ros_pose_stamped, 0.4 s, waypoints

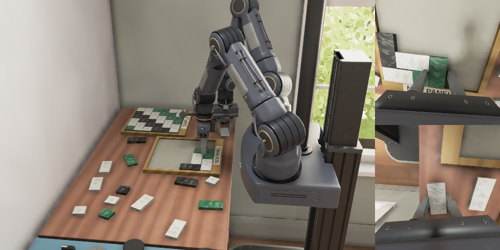R 252 -313 19, 0 0 -100, 99 16 0, 39. L 325 -117 31, 0 11 -99, -1 -99 -11, 47. Base. Camera 189 1340 864, 12 -89 -44, -99 -13 -2
right_pose: {position: {x: 0.2522, y: -0.3126, z: 0.0194}, orientation: {x: -0.648, y: -0.762, z: -0.001, w: 0.001}}
right_gripper: {position: 0.0388}
left_pose: {position: {x: 0.3245, y: -0.1174, z: 0.0312}, orientation: {x: -0.998, y: 0.003, z: 0.001, w: 0.057}}
left_gripper: {position: 0.0467}
base: {forward: 0.0000, left: 0.0000, turn_left: 0.000}

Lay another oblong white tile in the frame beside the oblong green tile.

right_pose: {position: {x: 0.2534, y: -0.3112, z: 0.0422}, orientation: {x: -0.658, y: -0.753, z: 0.000, w: -0.003}}
right_gripper: {position: 0.0307}
left_pose: {position: {x: 0.3247, y: -0.1127, z: 0.0335}, orientation: {x: -0.998, y: 0.003, z: 0.000, w: 0.056}}
